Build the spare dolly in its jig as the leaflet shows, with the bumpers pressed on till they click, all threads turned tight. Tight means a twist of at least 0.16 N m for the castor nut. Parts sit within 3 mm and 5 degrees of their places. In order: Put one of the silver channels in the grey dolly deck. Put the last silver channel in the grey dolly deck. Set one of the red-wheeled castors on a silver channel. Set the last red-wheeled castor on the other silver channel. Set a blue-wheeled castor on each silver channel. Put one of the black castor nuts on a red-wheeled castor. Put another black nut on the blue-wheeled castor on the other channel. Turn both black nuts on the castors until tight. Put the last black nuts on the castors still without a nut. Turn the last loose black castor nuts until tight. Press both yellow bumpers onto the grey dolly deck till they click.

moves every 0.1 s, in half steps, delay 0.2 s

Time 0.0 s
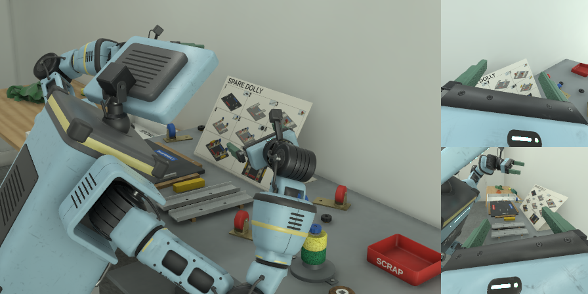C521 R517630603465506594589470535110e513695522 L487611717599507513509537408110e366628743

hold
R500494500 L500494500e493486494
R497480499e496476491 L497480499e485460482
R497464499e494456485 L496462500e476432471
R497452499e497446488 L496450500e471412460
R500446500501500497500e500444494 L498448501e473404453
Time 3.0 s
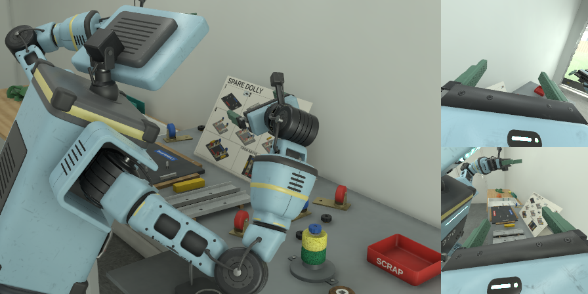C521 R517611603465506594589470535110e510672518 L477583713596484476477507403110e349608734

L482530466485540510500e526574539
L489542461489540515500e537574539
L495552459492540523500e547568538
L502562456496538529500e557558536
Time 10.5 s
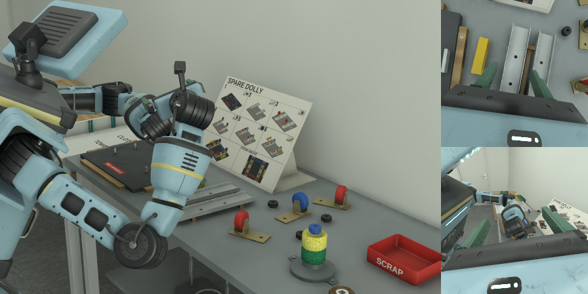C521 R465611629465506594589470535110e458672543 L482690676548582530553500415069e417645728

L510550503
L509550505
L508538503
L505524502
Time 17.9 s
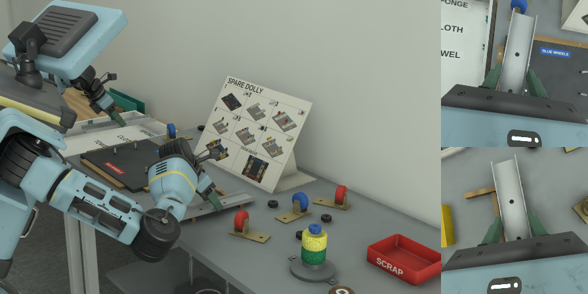C521 R495703662548583530554500416053e462681572 L412682779548583529551501414053e308639772

Re500500500 L511484496500504500500e510490505
L510482494e513490506
L512484491500504500500e515496505
L516482492e516500507
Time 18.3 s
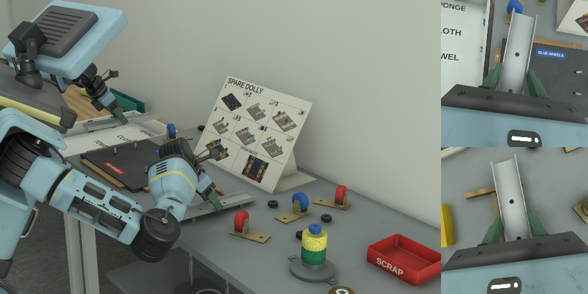C521 R495703662548583530554500416053e462681572 L414679778549583528550500413053e310637773

L516484492500504500500e517502506
L513482490e517502506
L513484489500502500500
L513484489502502499500
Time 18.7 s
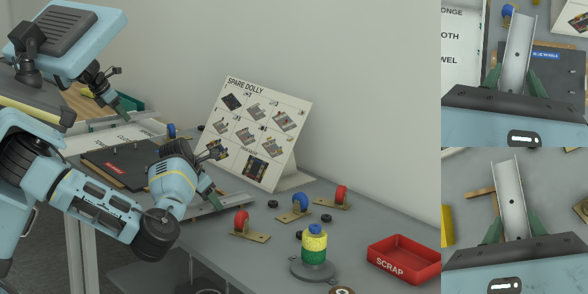C521 R495703662548583530554500416053e462681572 L417675776550583527547500412053e314638774

L510486492e515504505
L508486493e512504504
L506488493e510504503
L504488494e507502502
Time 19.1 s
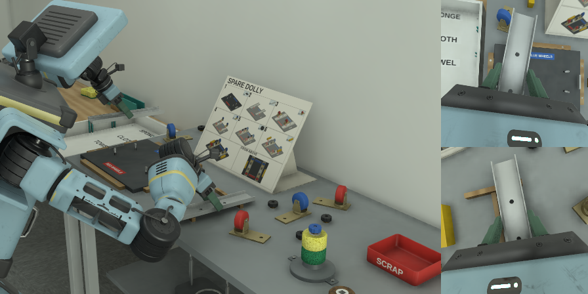C521 R495703662548583530554500416053e462681572 L420672774550582527546500411053e317638775

Re498502501 L501490497500498500500e514536503
L498490501e518548502
L494496502500496500500e515554500
L488494509500492500500e513562499
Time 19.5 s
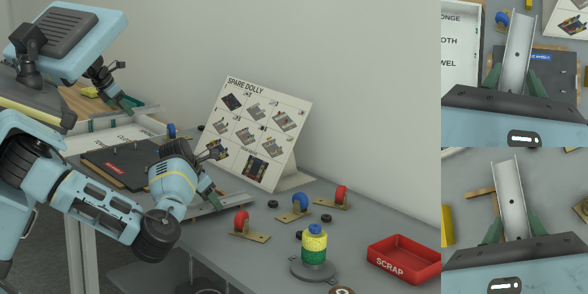C521 R495703662548583530554500416053e462681572 L421670773550582527546501411053e319640776

L482494514497490499500e505566496
L475496518497488499500e500566494
L472496522499486498500e499562492
L472498522500486500500e497550493
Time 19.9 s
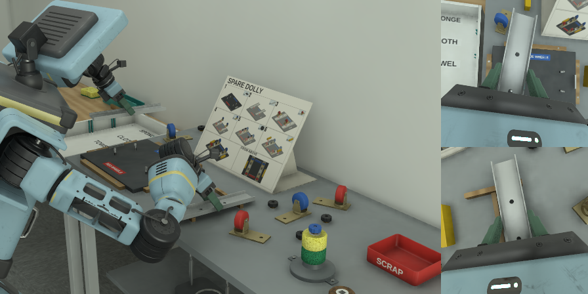C521 R495703662548583530554500416053e462681572 L420669773550582527548500412053e321647776

L478496515500490500500e495528493
L484496513502492499500e491516495
L485498510500494500500e490512495
L485500510500496500500
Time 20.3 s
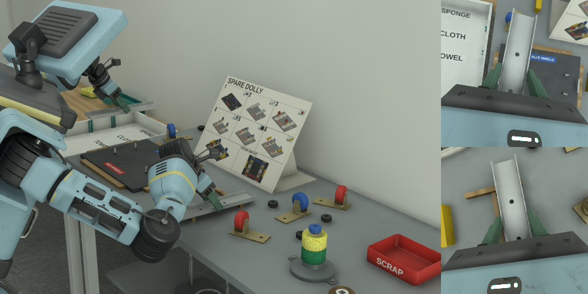C521 R495703662548583530554500416053e461681572 L415669777547582531555500417053e320655774

L488498509500496500500
L491498506500496500500
L493498503
L496500501
